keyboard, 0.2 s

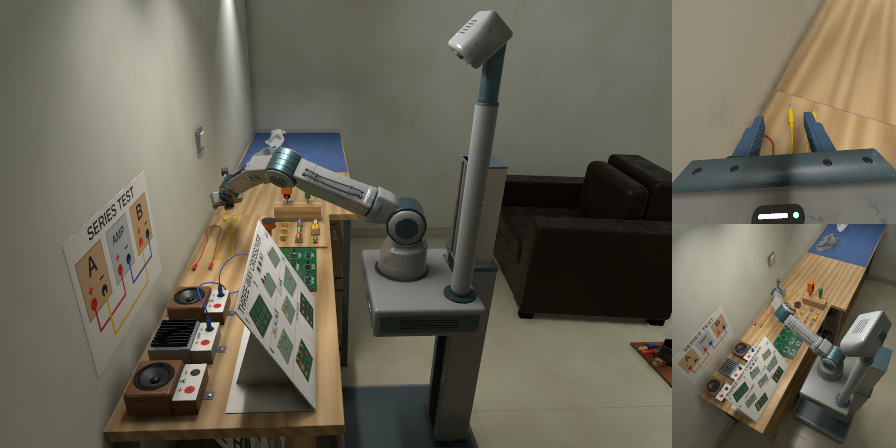R -440 686 1665, -36 60 71, 88 -2 47, 50. Base. Camera 779, 0 42 91, 100 -1 0

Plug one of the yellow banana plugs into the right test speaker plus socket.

> a4 f29 w26 i1 j1
